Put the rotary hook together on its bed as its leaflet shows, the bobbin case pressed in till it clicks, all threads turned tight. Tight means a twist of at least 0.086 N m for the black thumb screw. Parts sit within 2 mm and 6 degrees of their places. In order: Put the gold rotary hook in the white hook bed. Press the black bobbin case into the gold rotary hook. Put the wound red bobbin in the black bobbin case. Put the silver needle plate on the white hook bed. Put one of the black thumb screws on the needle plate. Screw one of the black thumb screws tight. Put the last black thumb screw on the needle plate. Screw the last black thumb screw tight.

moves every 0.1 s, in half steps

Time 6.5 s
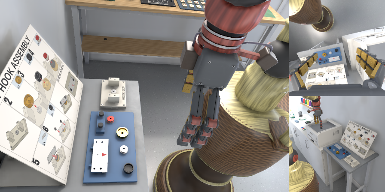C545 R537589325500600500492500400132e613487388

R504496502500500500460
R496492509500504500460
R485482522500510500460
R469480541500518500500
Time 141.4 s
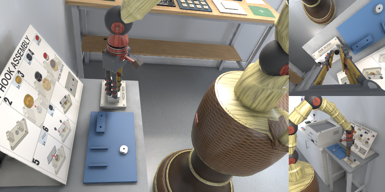C545 R494649398500600500462500407024e570507399

R504496502500386500500
R502496503500386500500
R501496502500384500500
R503498501500384500500
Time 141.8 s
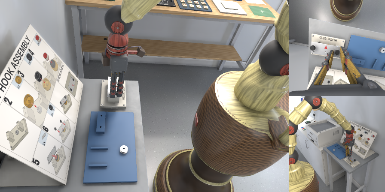C545 R494649398500600500542500409024e570507399

R503498501500386500500
R504498502500386500500
R501496502500386500500
R501496502500384500500
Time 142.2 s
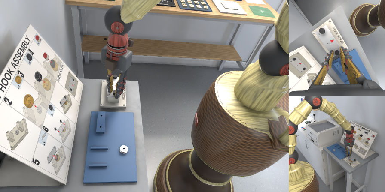C545 R494649398500600500595500469024e570507399

R503496501500384500500
R504498502500386500500
R504496502500386500500
R501496502500384500500
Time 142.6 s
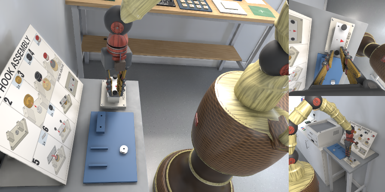C545 R494649398500600500588500548024e570507399

R501496502498384501489
R503498501498386501500
R504498502500394500500
R503496501501430502500
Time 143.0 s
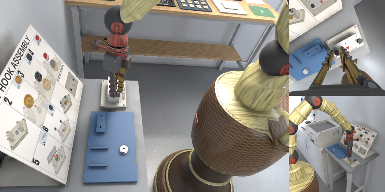C545 R494649398500600500529500596023e570507399

hold
hold
R502496503500508500500
R502496503499546498500
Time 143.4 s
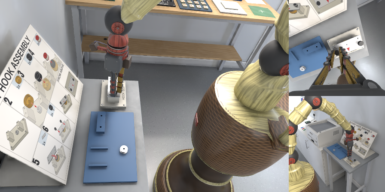C545 R494649398500600500529500596016e570507399

R502496503500588500496
R502496503500610500500
R502496503500614500500
R501496502500614500500
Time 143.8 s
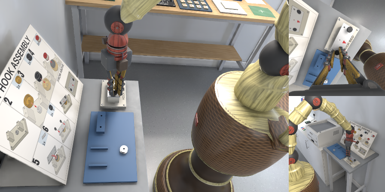C545 R494649398500600500587500549016e570507399

R503496501500616500500
R503496501500616500500
R501496502500616500500
R501496502500614500500
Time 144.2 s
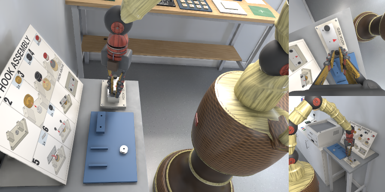C545 R494649398500600500595500469016e570507399

R501496502500614500500
R501496502500616500500
R501496502498616501500
R501496502498614501500
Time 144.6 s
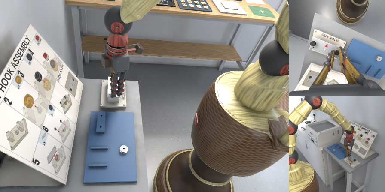C545 R494649398500600500542500409016e570507399

R501496502500614500500
R501496502500616500500
R501496502501616502500
R501496502501616502500
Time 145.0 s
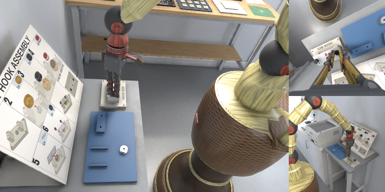C545 R494649398500600500462500408016e570507399

R499496503500614500500
R499496503500614500500
R499496503501614502500
R499496503501616502500
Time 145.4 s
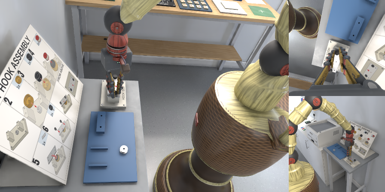C545 R494649398501600500406501465016e569507399

R499496503501616502500
R499496503501616502500
R499496503501614502500
R500496504501614502500
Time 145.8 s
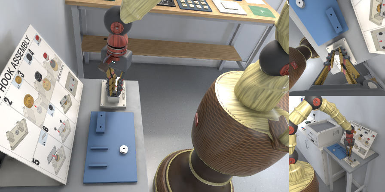C545 R494649398501600500410501545016e569507399

R500496504501616502510
R500496504501616502509
R502496503501608502500
R502496503501568502500
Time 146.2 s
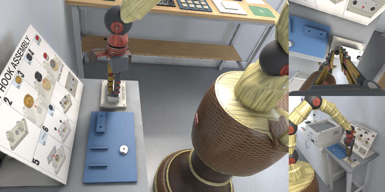C545 R494649398500600500468500595022e570507399

R501498502500528500500
R503498501
hold
hold
hold
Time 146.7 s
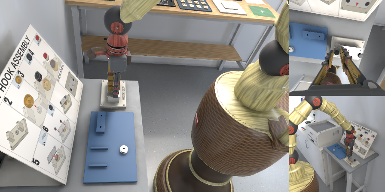C545 R494649398500600500473500596025e570507399

R501496502501454502500
R501496502500408500500
R503496501500386500500
R504498502500386500500
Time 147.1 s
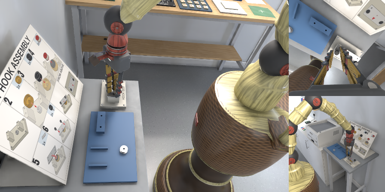C545 R494649398500600500429500570025e570507399

R504498502500384500500
R501496502500384500500
R501496502498384501500
R501496502498386501500
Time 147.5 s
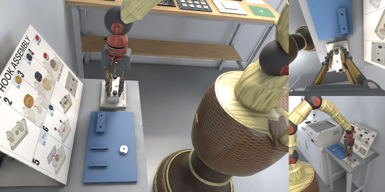C545 R494649398500600500400500495025e570507399

R504498502500386500500
R504496502500386500500
R503496501500384500500
R501496502500384500500
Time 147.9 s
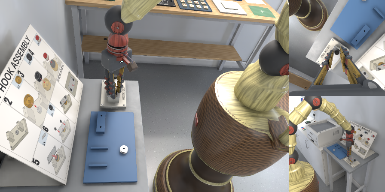C545 R494649398500600500435500424025e570507399

R501498502500384500500
R502498503500386500500
R504496502500386500500
R503496501500386500500
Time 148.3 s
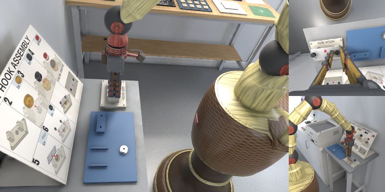C545 R494649398500600500512500401025e570507399

R503496501500384500500
R501498502500384500500
R501498502500386500500
R501496502498386501500
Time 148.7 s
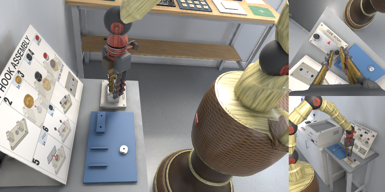C545 R494649398500600500581500441025e570508399

R504496502498386501500
R504496502501384502500
R503498501501384502500
R501496502500386500500
